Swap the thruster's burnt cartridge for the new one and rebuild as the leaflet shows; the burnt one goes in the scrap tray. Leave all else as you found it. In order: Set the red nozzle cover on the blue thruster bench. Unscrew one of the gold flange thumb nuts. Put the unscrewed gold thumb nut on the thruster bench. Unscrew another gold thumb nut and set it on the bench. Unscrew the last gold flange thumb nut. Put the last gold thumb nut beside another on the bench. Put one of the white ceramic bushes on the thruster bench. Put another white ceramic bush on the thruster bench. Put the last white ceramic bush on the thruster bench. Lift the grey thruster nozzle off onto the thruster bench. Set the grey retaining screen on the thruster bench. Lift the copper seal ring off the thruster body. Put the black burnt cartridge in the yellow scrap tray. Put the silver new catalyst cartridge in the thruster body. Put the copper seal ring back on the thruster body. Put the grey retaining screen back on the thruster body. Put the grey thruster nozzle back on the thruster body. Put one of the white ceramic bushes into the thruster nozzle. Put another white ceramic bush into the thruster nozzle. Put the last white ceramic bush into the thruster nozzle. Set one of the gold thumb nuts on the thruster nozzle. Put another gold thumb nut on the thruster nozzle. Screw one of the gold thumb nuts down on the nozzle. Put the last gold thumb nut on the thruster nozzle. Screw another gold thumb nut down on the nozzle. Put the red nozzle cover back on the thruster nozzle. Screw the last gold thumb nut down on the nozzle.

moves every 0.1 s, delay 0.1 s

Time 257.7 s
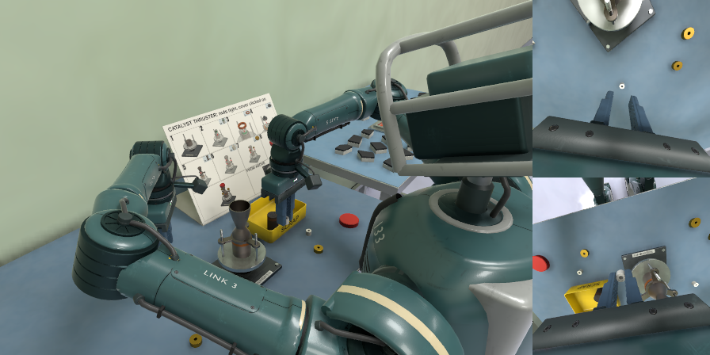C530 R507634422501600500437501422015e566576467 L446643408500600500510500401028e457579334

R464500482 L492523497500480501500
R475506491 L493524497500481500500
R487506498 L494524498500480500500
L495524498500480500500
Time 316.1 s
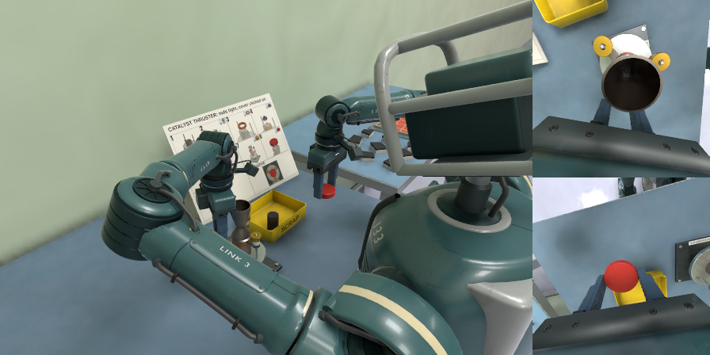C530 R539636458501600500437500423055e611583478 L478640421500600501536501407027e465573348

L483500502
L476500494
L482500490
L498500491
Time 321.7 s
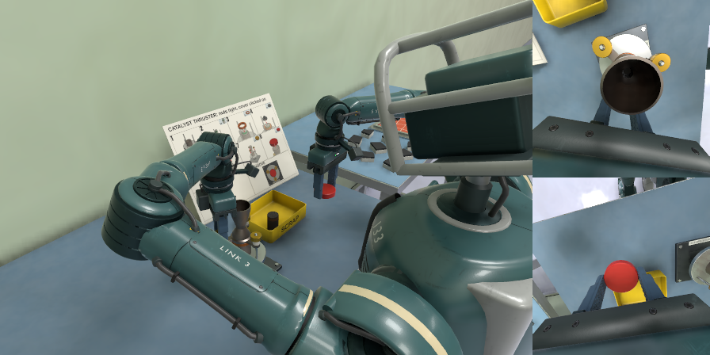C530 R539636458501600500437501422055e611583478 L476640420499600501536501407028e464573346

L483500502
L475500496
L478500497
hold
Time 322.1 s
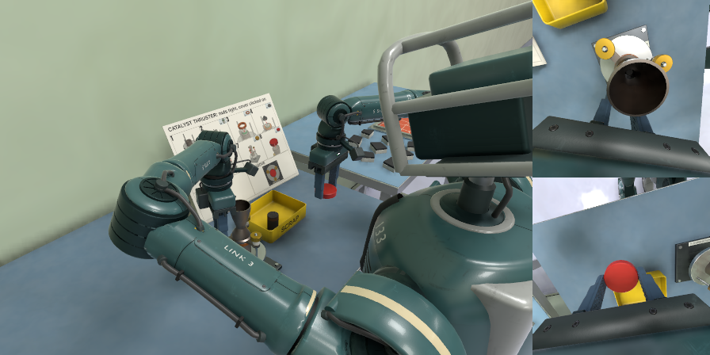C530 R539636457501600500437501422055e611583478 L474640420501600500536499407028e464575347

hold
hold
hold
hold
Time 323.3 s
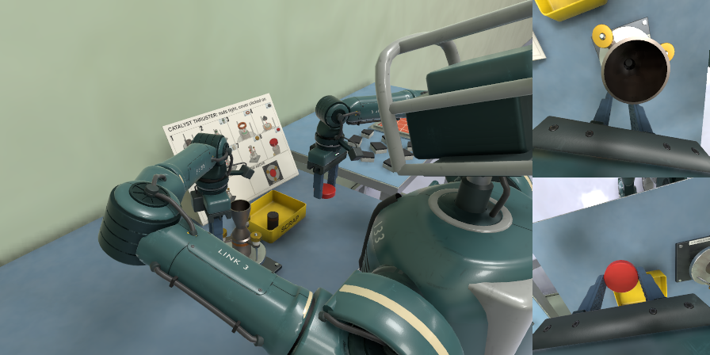C530 R538636458501600500437501422055e611583478 L475640419499600501536501407028e464574346

L506500511
L487500504
L476500496e496500492
L478500490
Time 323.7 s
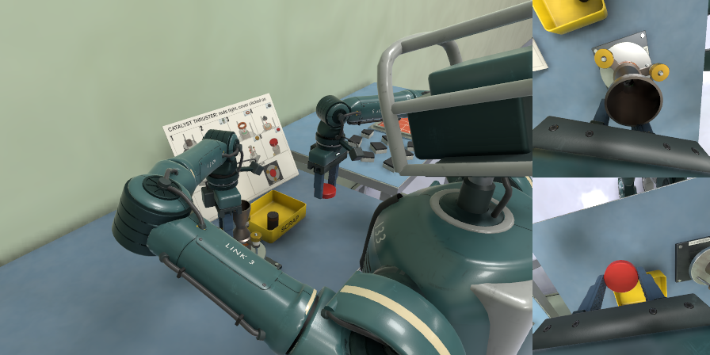C530 R539636457501600500437500422055e611583478 L476640421500600500535500406028e464574347

L491500489501499501500
L505501497500492501500
L511500506500484501500
L510500507500476500500
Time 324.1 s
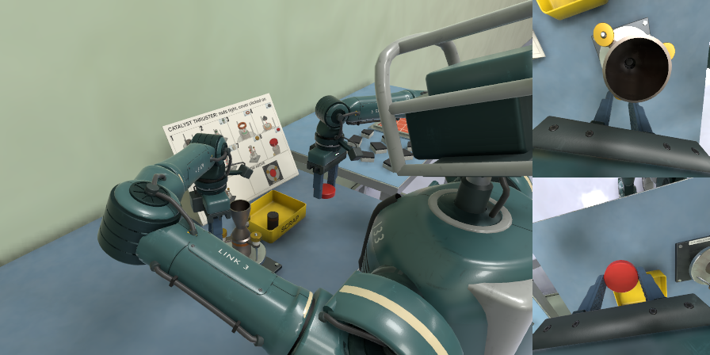C530 R539636458501600500437501422055e611583478 L473640419499600500543501410027e464573346

L504500504500472500500
L500500500500481500500
L500500500500493500500
hold
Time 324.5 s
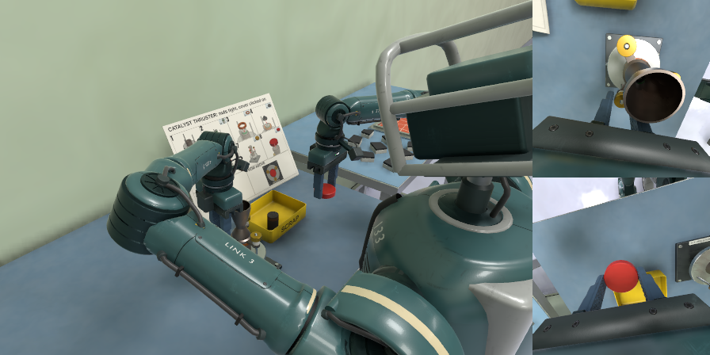C530 R539636458501600500437501422055e611583478 L475640420500600500567500426027e465572347

L500500500500500500490
hold
hold
hold
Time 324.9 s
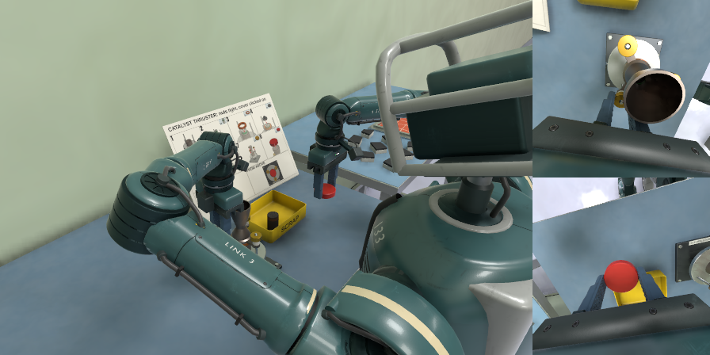C530 R539636458501600500437501422055e611583478 L475641420500600500568500427023e465572347

L500500500500503500492
L500500500500520500500
L500500500500539500500
L500500500500549500500e497506499
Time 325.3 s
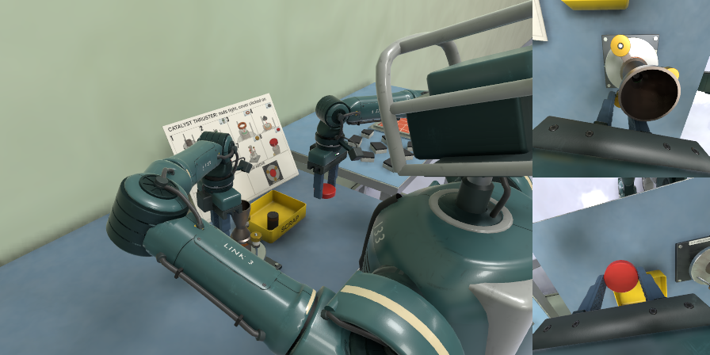C530 R539636458501600500437500422055e611583478 L475641420500600500553500415022e464573347

L500500500500548500500
L500499500500531500500
hold
hold
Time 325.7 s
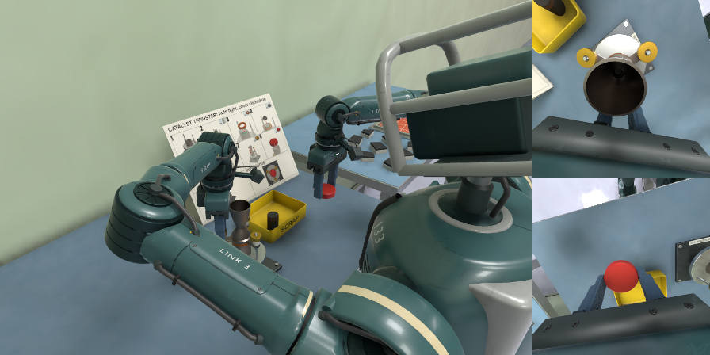C530 R539636458501600500437500422055e611583478 L475641420500600501502501400022e463575346

hold
hold
hold
R500499499
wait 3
L500499500500501500515
L500499500500501500505
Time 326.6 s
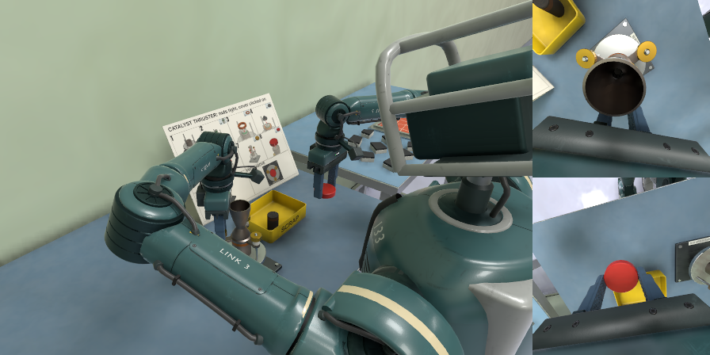C530 R539636457501600500437501422055e611583478 L475641420500600501502501400022e463575346

hold
hold
L500500500
hold
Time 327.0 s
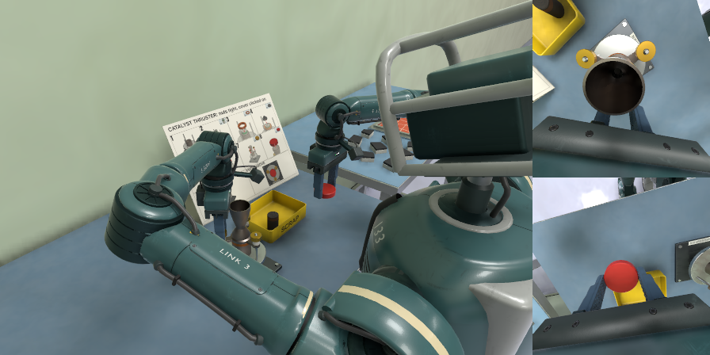C530 R539636457501600500437501422055e611583478 L475640420500600501501501400027e463575346

L500500500500489500500
L500500500500471500500
L504500499500467500500
L511500498500481500500
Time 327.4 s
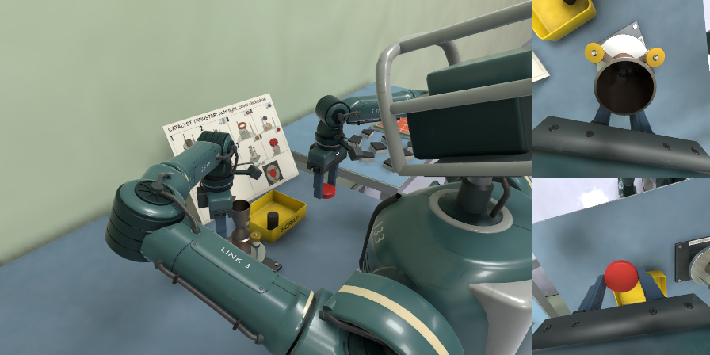C530 R539636457501600500437501422055e611583478 L475640420500600500526500404027e464575347

L511500501
L506500507
L495500506
L480500499e498500497
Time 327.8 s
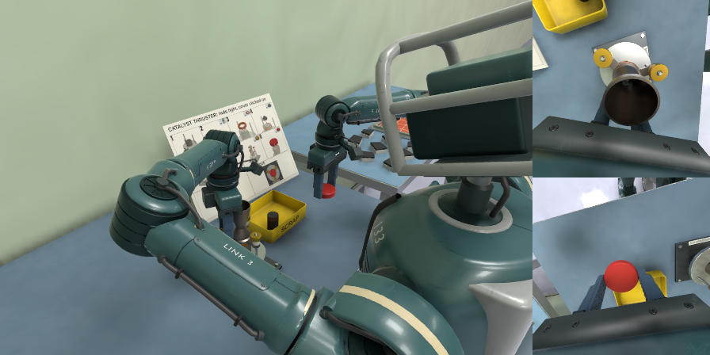C530 R539636457501600500437500422055e611583478 L478640422500600500536500407028e465574349

L475500491
L483500488
L499500493501496502500
R501500500 L511500503500489501500
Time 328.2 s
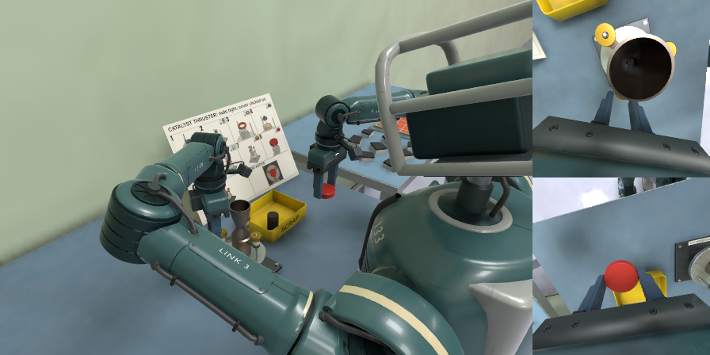C530 R538636457501600500437501422055e611583478 L472640418500600501538501408028e463573344

L512500508500481500500
L507500505500473500500
L501500501500475501500
L500500500500487500500
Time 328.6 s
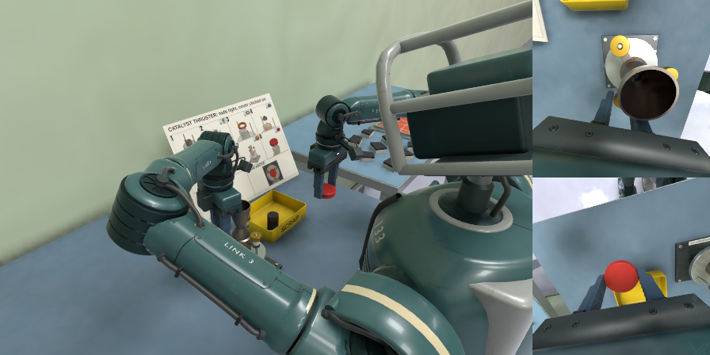C530 R539636457501600500437500422055e611583478 L475640420500600500563500423027e465572347

L500500500
L499500500500500500500
L500500500500500500490
hold
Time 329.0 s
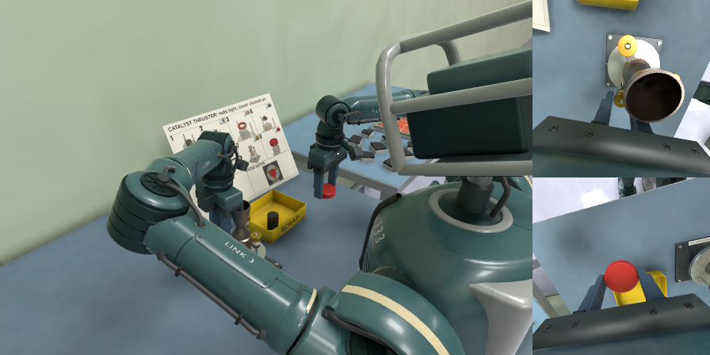C530 R539636457501600500437501422055e611583478 L475640420500600500568500427024e465572347

hold
hold
L500500500500511500500
L500500500500530500490
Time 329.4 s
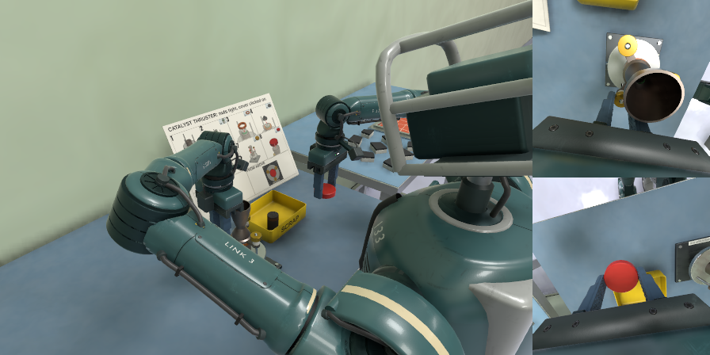C530 R539636457501600500437501422055e611583478 L475640420500600500564500423023e465572347

L500500500500545500500
L500500500500550500500e497506499
L500500500500540500500
L500500500500521500500
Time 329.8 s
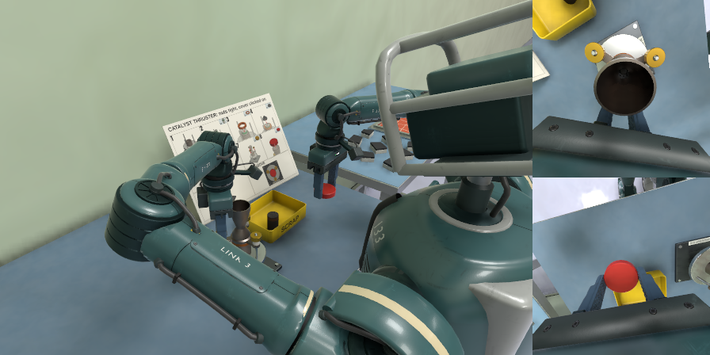C530 R539636457501600500437501422055e611583478 L475640420500600501508501400022e463575347

hold
hold
hold
hold
hold
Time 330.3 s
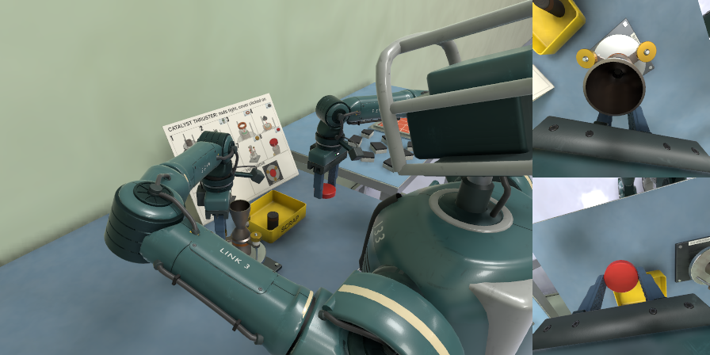C530 R539636457501600500437501422055e611583478 L475640420500600500502500400022e463575346

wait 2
L500501500500501500514
L500500500500500500505
L500500500500500500500
L500500500
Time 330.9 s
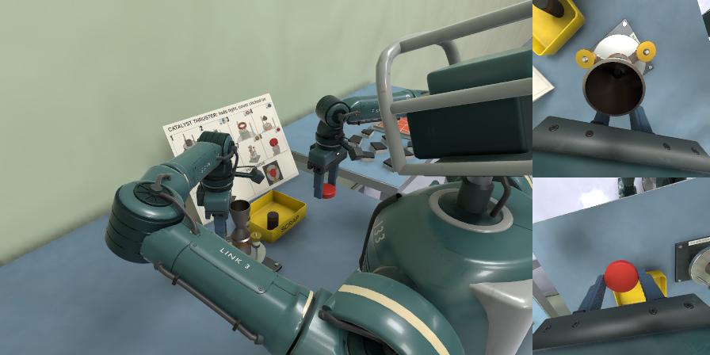C530 R539636457501600500437501422055e611583478 L475640420500600500502500400027e463575347

L500500500500492500500
L500500500500473500500
L503500499500467500500
L510500498500479500500
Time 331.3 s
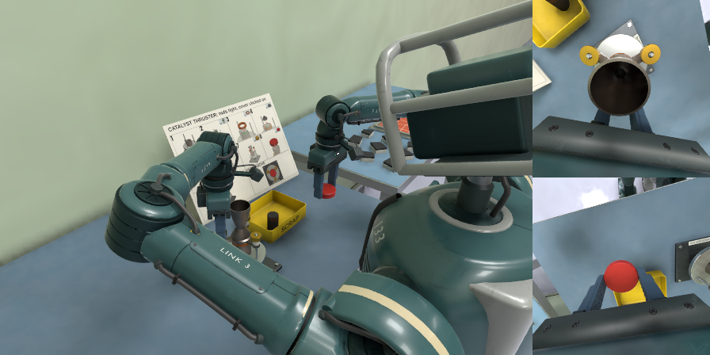C530 R539636457501600500437501422055e611583478 L475640420500600500518500402027e464575347

L511500501
L507500507
L496500507
L481500500
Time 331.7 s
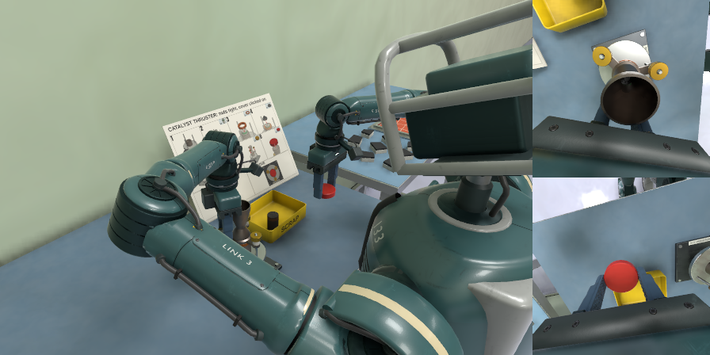C530 R539636457501600500437501422055e611583478 L478640422500600500536500407028e465574349

L475500492
L480500488e494496485
L496500491501497501500
L510500501500490500500
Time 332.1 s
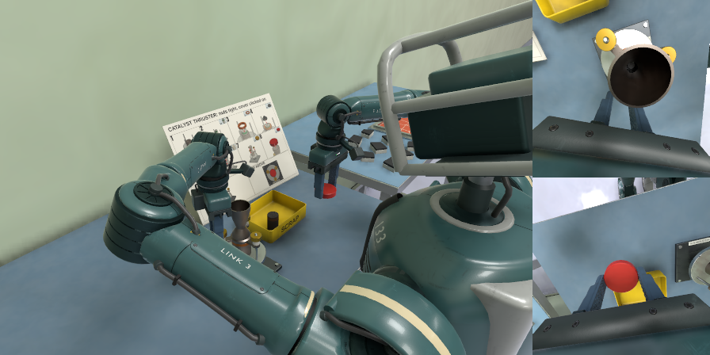C530 R539636457501600500437501422055e611583478 L472640419500600500536500407027e463574345

L511500508500481500500
L509500506500474500500
L502500502500475500500
L500500500500486500500
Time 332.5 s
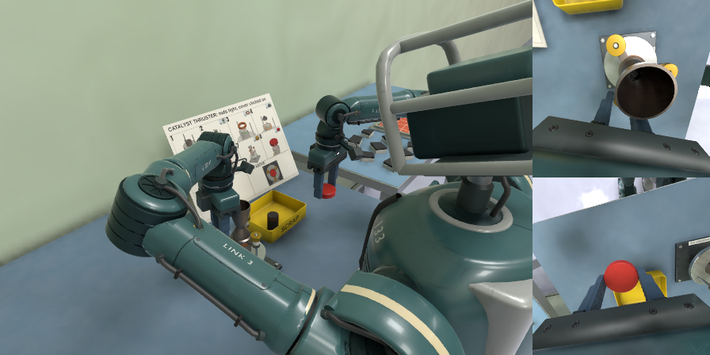C530 R539636457501600500437500422055e611583478 L476640420499600500562501422027e465572347

L500500500500495500500
hold
L500500500500500500490
hold
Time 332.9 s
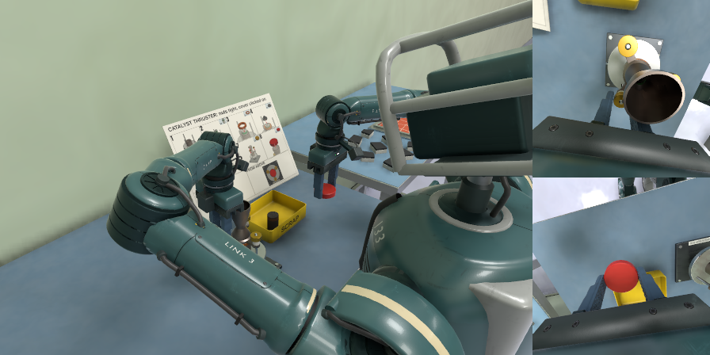C530 R539636457501600500437500422055e611583478 L475640420499600500568500427027e465572347

hold
hold
L500500500500510500500
L500500500500529500492
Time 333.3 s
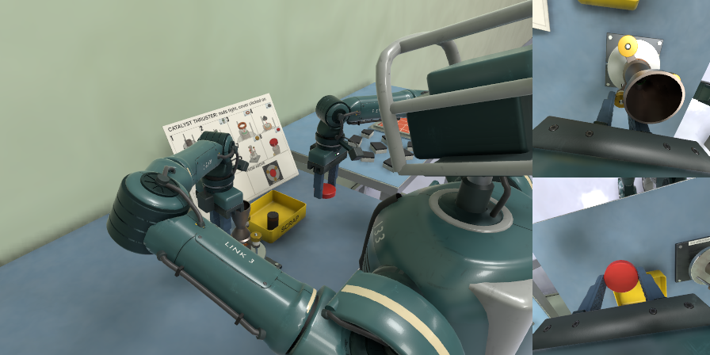C530 R539636457501600500437501422055e611583478 L475640420500600500568500427022e465572347

L500500500500544500500e497506499
L500500500500551500500
L500500500500542500500
L500500500500524500500
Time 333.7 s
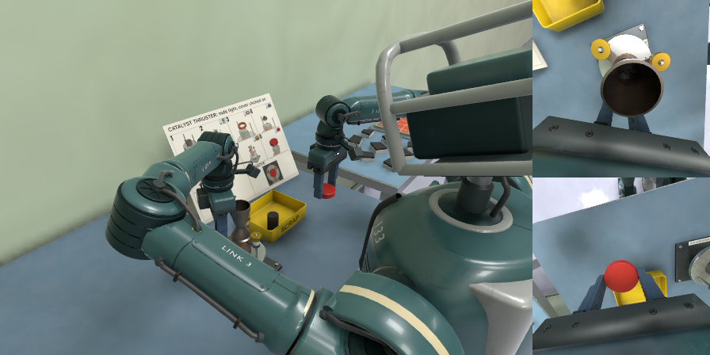C530 R539636457501600500437500422055e611583478 L475641420499600501514501401022e463575346

hold
hold
L500500500500502500514
L500500500500502500511
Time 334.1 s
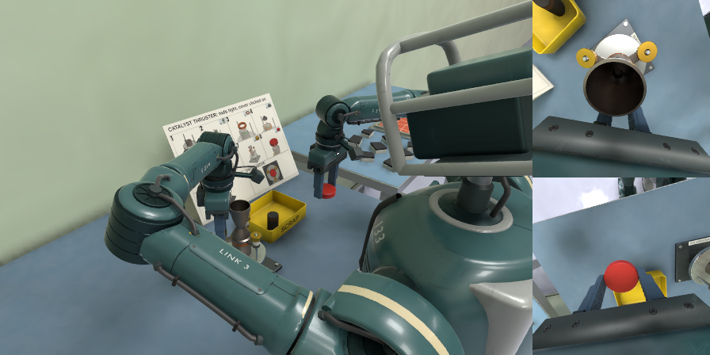C530 R539636457501600500437500422055e611583478 L475641420499600501503501400022e463576346

hold
hold
L500499500
L499491499
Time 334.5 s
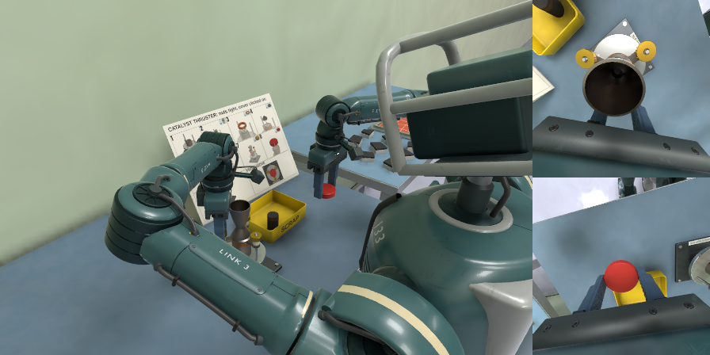C530 R539636457501600500437501422055e611583478 L475640420499600501501501400033e463576346

L497482496
L495483481500503500500
L496489464500508500500e490490466
L513495459500510500500
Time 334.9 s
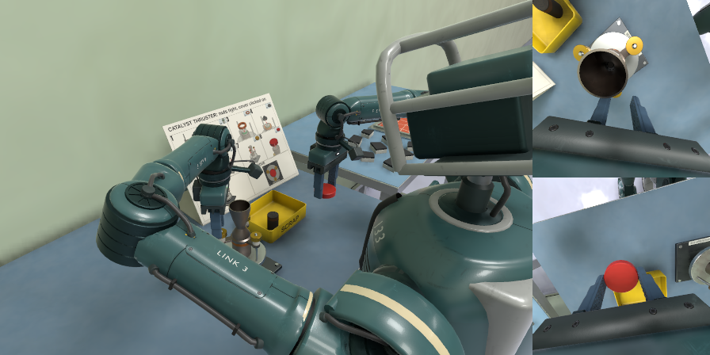C530 R539636457501600500437500422055e611583478 L474634413499600501496501400033e461572338

L534497466500511500500
L548500488499511500500
L550502511499511500500
L536505529499511499500
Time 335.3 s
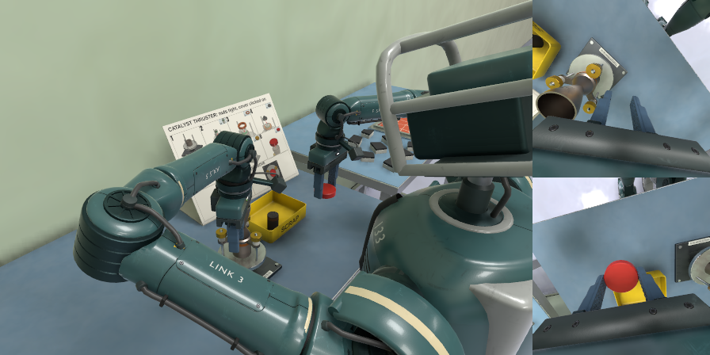C530 R539636457501600500437501422055e611583478 L488634405499600501482501402033e460570334

L517505538499510499500e515504538
L504510527500506499500
L501515512
L500514501
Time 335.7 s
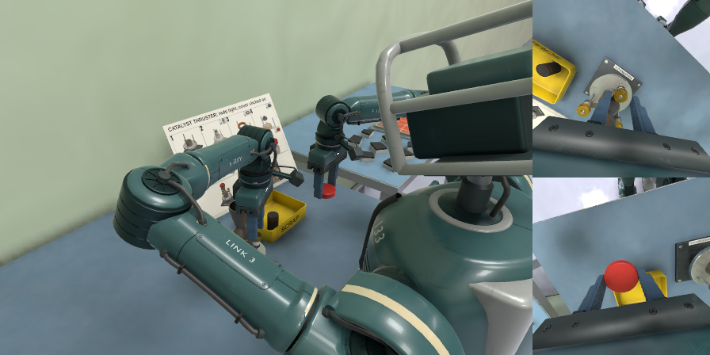C530 R539636458501600500437501422055e611583478 L495637417500600500471500404033e466571348

L500509499
L500505500
hold
hold
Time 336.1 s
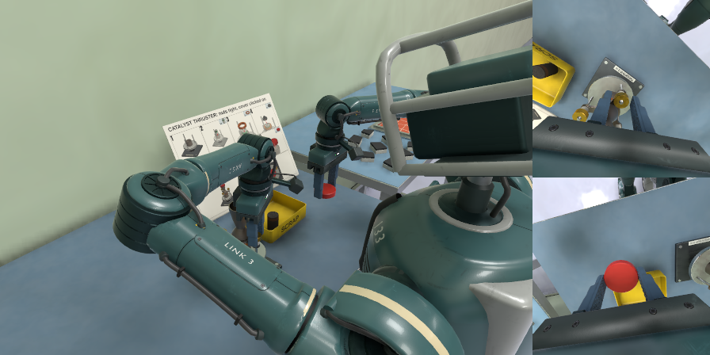C530 R539636457501600500437500422055e611583478 L495641417500600501471501404033e465573349

L500499500500500500483
hold
L500500500
hold
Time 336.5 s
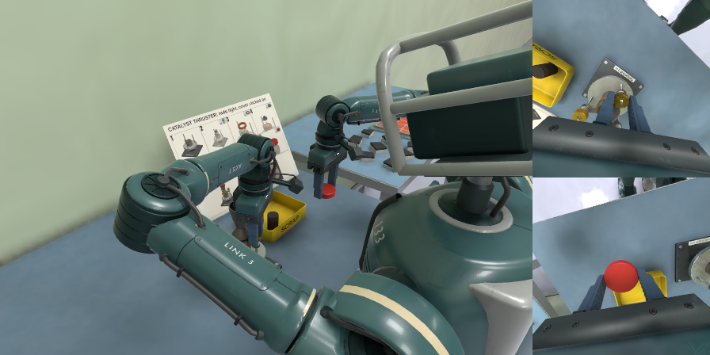C530 R539636457501600500437501422055e611583478 L495641417500600501471501404024e465573349

L500500500500502500500
L500500500500516500500
L500500500500532500490
L500500500500540500500
L500500500500542500500e499504501
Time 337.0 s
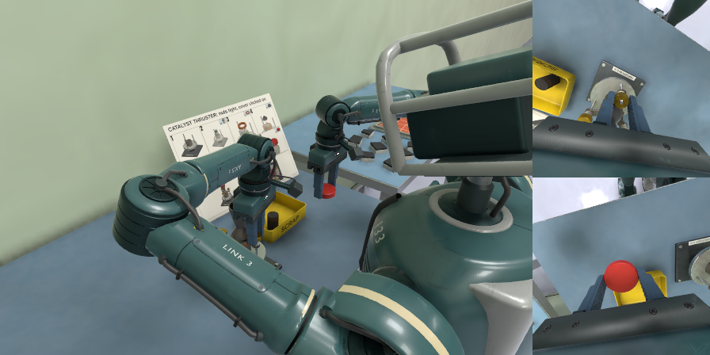C530 R539636457501600500437501422055e611583478 L495641417500600501444501417024e464576349

L500500500499543500500
L500500500499540500500
L500500500500527500500
L500500500500511500500
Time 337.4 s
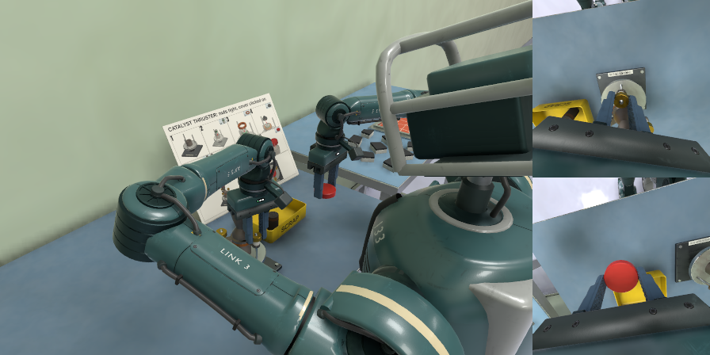C530 R539636457501600500437500422055e611583478 L495641417501600500408501462023e464578349

hold
hold
L500500500500500500514
L500500500500500500511
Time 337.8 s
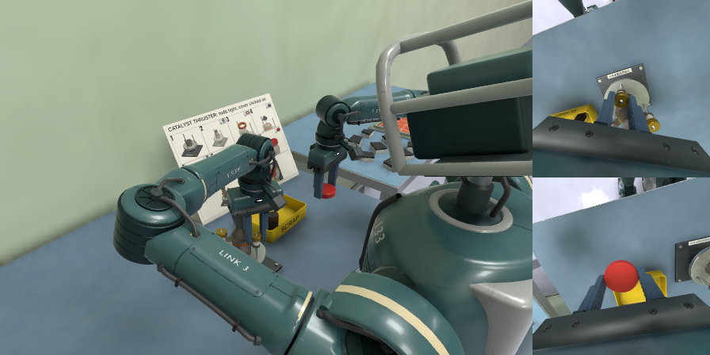C530 R539636457501600500437501422055e611583478 L495641417501600500406501466023e464578349

hold
hold
L500500500500498500500
L500500500500484500500
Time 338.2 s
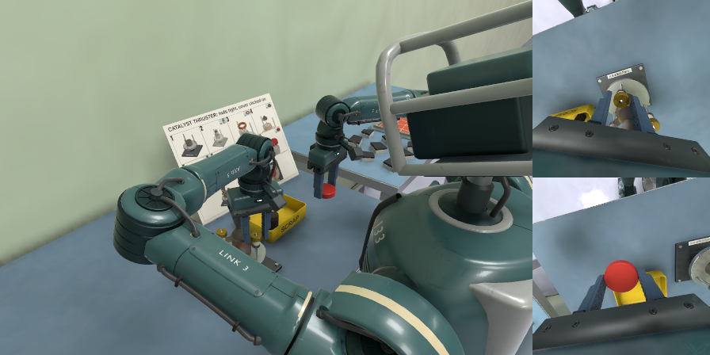C530 R539636457501600500437501422055e611583478 L495641417501600500406501466033e464578349

L500500500500469500500
L500500500500460501500
L500500500500458501500
L500500500500458500500e504490500
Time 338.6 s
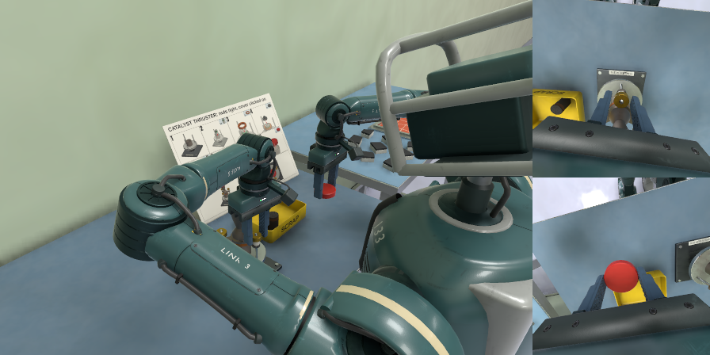C530 R539636457501600500437501422055e611583478 L495641417500600500430500428033e464577349

L500500500501460500500
L500500500501473500500
L500500500500489500500
hold
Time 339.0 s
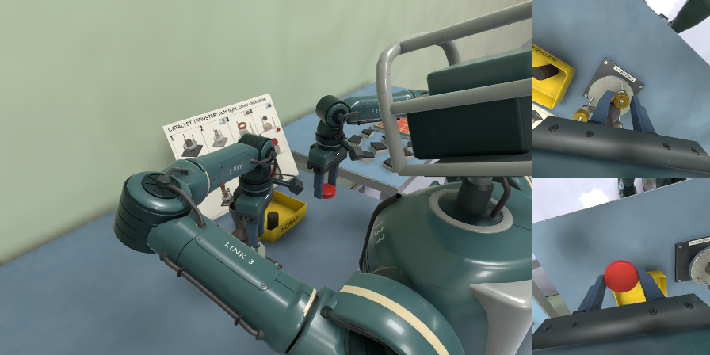C530 R539636457501600500437501422055e611583478 L495641417500600501471500404033e465573349

L500500500500500500484
hold
hold
hold
